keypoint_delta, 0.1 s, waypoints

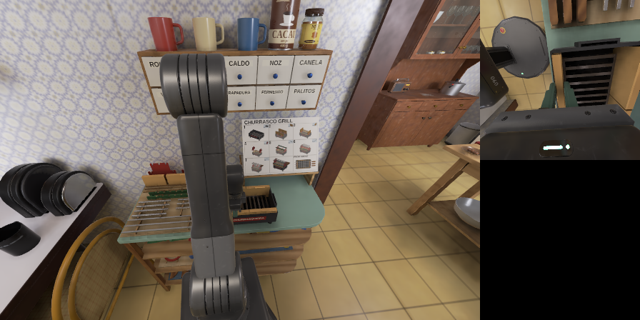R -22 633 441, 0 100 0, -8 0 100, 15. Base. Camera 749, 0 61 79, 100 0 0

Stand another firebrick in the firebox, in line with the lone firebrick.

R500500500500500487498499515 B500500501
